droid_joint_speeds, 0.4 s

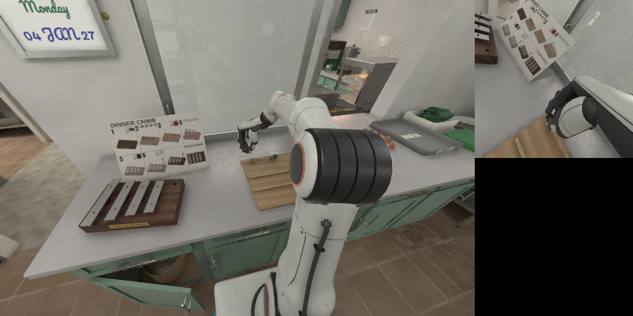R joints 16 10 95 17 63 -82, 649 -53 1087, 0 0 -100, 84 54 0, 4, tips 20 52 177, 35 80 179, 8 74 177, -14 60 80, -31 59 72. Torso joints 486. Base. Camera 25 138 1563, 75 -17 -64, -21 -98 0

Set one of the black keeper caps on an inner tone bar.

[-0.45, -0.19, 0.23, -0.06, -0.30, 0.50, 1.00, 0.000, 0.000, 0.000, 0.000, 0.000, 0.000, 0.000, 0.000, 0.000, 0.000, 0.000, 0.000, 0.000, 0.000, 0.000, 0.000, 0.000, 0.000, 0.000]
